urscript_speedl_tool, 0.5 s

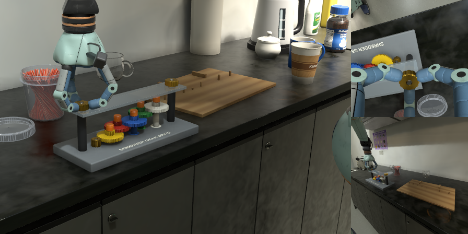R -168 342 971, 0 100 0, -100 0 -4, 23, tips 0 -20 132, 16 10 132, -17 9 132. Base. Camera 447, 1 34 94, 100 -3 0

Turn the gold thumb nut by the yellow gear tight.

speedl(in_tool([0.001, 0.000, -0.002, 0.01, 0.01, 2.06]), a=5)
rq_move(239)
set_thumb([0.000, 0.000, 0.000])
set_index([0.002, -0.002, 0.000])
set_middle([0.000, 0.000, 0.000])
set_base([0.000, 0.000, 0.000])
